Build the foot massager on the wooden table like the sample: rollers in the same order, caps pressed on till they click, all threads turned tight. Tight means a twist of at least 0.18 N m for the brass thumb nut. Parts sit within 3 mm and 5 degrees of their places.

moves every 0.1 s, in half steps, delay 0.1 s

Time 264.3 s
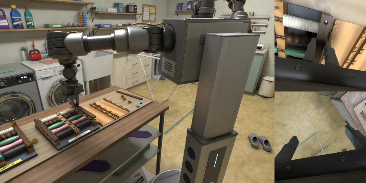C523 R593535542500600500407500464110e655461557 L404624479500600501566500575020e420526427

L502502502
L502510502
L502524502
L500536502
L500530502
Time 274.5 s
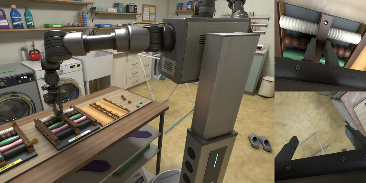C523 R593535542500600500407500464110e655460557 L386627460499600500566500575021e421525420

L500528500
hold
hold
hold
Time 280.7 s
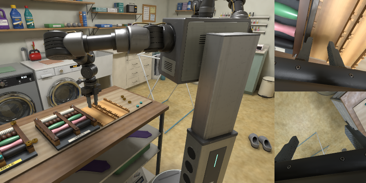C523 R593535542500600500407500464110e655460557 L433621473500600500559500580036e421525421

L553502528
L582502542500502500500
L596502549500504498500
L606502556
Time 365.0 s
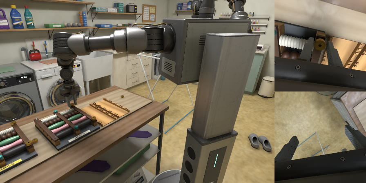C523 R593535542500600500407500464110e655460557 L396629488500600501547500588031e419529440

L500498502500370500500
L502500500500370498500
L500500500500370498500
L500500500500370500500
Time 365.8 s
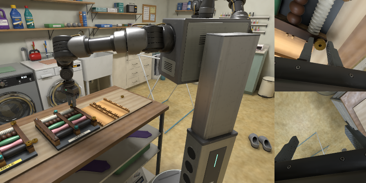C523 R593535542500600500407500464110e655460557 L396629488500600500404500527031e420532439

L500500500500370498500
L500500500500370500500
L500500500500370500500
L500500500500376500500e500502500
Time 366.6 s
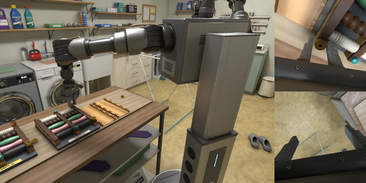C523 R593535542500600500407500464110e655460557 L396629487500600500464500407027e420534438

hold
L502498500500510500500
L502498500500550500500
L502498500500596500500
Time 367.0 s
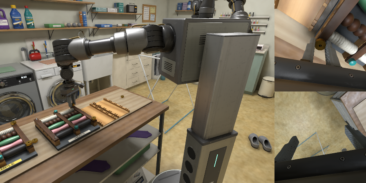C523 R593535542500600500407500464110e655460557 L396629487500600500464500407023e420534438

L502498500500624500500
L502498500500630500500
L502498500500630500500
L502498500500632500500e497488507
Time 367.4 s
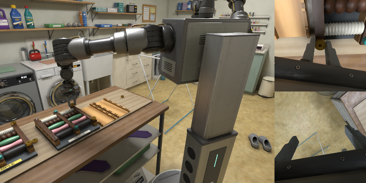C523 R593535542500600500407500464110e655460557 L396629487500600500406500466023e420533438

L502498500500632500500
L500498500500630500500
L500498500500630500500
L500498500500630500500
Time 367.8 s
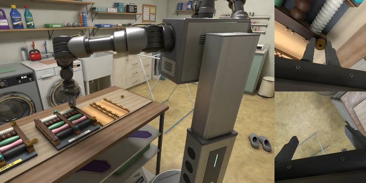C523 R593535542500600500407500464110e655460557 L396629487500600500415500553023e420531439

L500498500500630500500
L500498500500632500500e500486502
L500498500500630500500
L500498500500630500500
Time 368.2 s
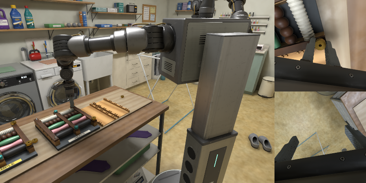C523 R593535542500600500407500464110e655460557 L396629487500600500489500599023e419529440

L500498500502630500500
L500498500502630500500
L500498500502630500500e499484504
L500498502502628500500
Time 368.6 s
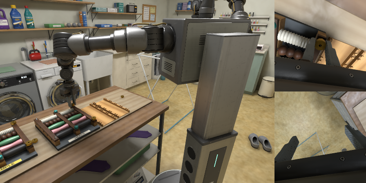C523 R593535542500600500407500464110e655460557 L396629487500600500571500570023e419527441

L500498502500630500500
L500498502500630500500
L500498500502630500500
L502498500502632500500
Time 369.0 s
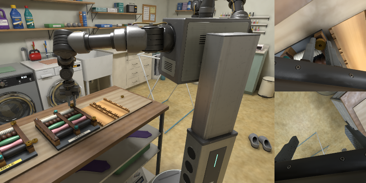C523 R593535542500600500407500464110e655460557 L396629487500600500599500490023e419525442

L502498500500632500500
L502498500500624502500
L502498502500590502500
L502498502500552500510e499492506
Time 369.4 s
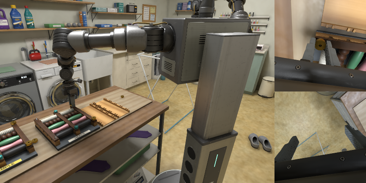C523 R593535542500600500407500464110e655460557 L396629487500600500557500418023e419524442

L502498502500522500508
L502498500500508500500
hold
hold
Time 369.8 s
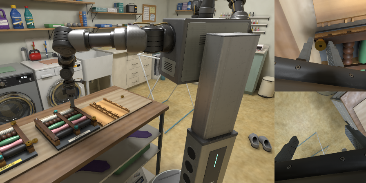C523 R593535542500600500407500464110e655460557 L396628488500600500543500410031e419523443

hold
hold
hold
L500498500500450500500
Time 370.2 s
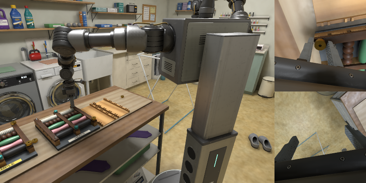C523 R593535542500600500407500464110e655460557 L396629488500600500543500410031e419523443

L500498500500400500500
L500500500500372500500
L500500500500370500500
L500500500500370500500e500506498
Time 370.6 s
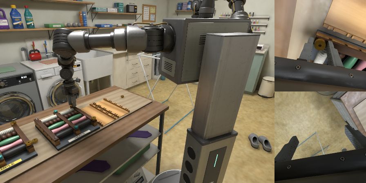C523 R593535542500600500407500464110e655460557 L396628487500600500594500465031e419526442

L500500500500370500500
L500500500500370500500
L500500500500370500500
L500500500500368500500
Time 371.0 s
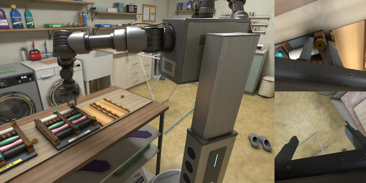C523 R593535542500600500407500464110e655460557 L396628488500600500591500541031e419527441

L500500500500368500500
L500498500500370500500
L500498500500370500500e501504496
L500500500500370500500
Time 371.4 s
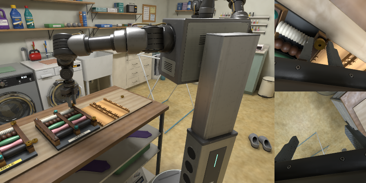C523 R593535542500600500407500464110e655460557 L396628488500600500514500599031e419529440

L500500500500370500500
L502500500500370500500
L502500500500370500500
L502500500500370500500e500504500
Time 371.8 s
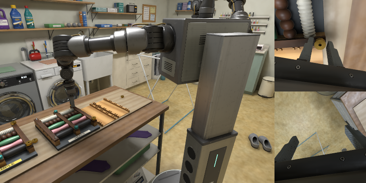C523 R593535542500600500407500464110e655460557 L396628488500600500431500572031e419531439

L500500500500370500500
L500498502500370500500
L500500500500372498500
L500500500500370498500
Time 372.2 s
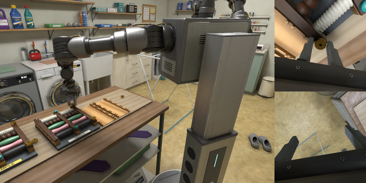C523 R593535542500600500407500464110e655460557 L396628488500600500400500492031e420532439

L500500500500368500500
L500500500500370500500e501502496
L500500498500376500500
L500498500500408500500
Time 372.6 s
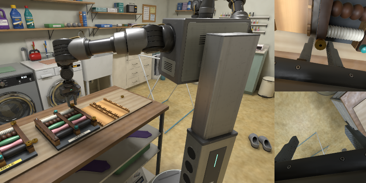C523 R593535542500600500407500464110e655460557 L396629488500600500444500417031e420534438

L502498500500444500481
L500500502500474500500
hold
hold
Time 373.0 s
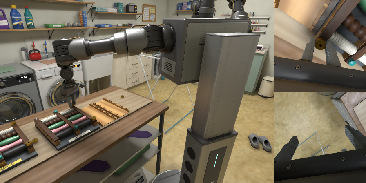C523 R593535542500600500407500464110e655460557 L396628487500600500467500405024e420534438

L502500500502510500500
L502500500502548500500
L502500500500590500500
L502500500500614500500
